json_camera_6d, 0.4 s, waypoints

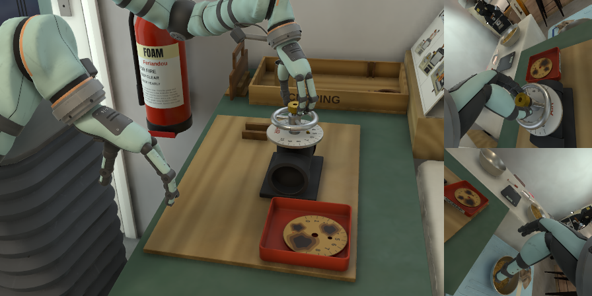R -108 48 641, 4 86 51, 92 16 -35, 81, tips 13 -10 103, 18 89 104, 3 90 105. L 137 -82 952, 5 86 51, -50 -42 76, 34, tips 13 -16 105, 17 -62 106, 4 -63 105. Base. Camera 599, -5 -86 -51
{"right": {"position": [-0.108, 0.048, 0.641], "rotation": [0.378, -0.486, 0.788, 0.925, 0.158, -0.346], "gripper": 0.081, "thumb": [0.013, -0.010, 0.103], "index": [0.018, 0.089, 0.104], "middle": [0.003, 0.090, 0.105]}, "left": {"position": [0.137, -0.082, 0.952], "rotation": [-0.867, 0.289, -0.406, -0.496, -0.423, 0.758], "gripper": 0.034, "thumb": [0.013, -0.016, 0.105], "index": [0.017, -0.062, 0.106], "middle": [0.004, -0.063, 0.105]}, "base": [0.000, 0.000, 0.000]}

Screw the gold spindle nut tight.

{"right": {"position": [-0.108, 0.049, 0.641], "rotation": [0.378, -0.486, 0.788, 0.925, 0.158, -0.347], "gripper": 0.081, "thumb": [0.013, -0.010, 0.103], "index": [0.018, 0.089, 0.104], "middle": [0.003, 0.090, 0.105]}, "left": {"position": [0.139, -0.081, 0.952], "rotation": [-0.264, 0.502, -0.823, -0.963, -0.094, 0.252], "gripper": 0.032, "thumb": [0.013, -0.016, 0.105], "index": [0.018, -0.062, 0.105], "middle": [0.003, -0.062, 0.105]}, "base": [0.000, 0.000, 0.000]}
